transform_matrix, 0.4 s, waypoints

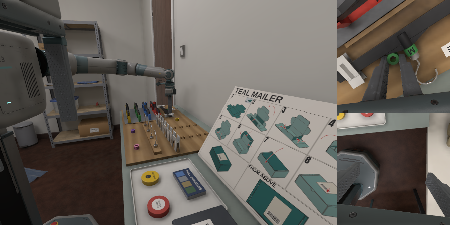R 456 -392 277, 0 0 -100, 0 -100 0, 128. L 678 524 27, 0 1 -100, 19 98 1, 21. Base. Camera 612 -589 352, 5 96 -29, 100 -6 -3
right matrix: 1.000 0.001 -0.002 0.456 0.001 -1.000 0.001 -0.392 -0.002 -0.001 -1.000 0.277; gripper: 0.128
left matrix: -0.982 0.191 0.002 0.678 0.191 0.982 0.005 0.524 -0.001 0.005 -1.000 0.027; gripper: 0.021
base: 0.000 0.000 0.000

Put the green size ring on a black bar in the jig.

right matrix: 1.000 0.000 -0.001 0.457 0.000 -1.000 0.001 -0.392 -0.001 -0.001 -1.000 0.277
left matrix: -0.966 0.260 0.011 0.662 0.260 0.966 0.003 0.524 -0.010 0.005 -1.000 0.096; gripper: 0.000
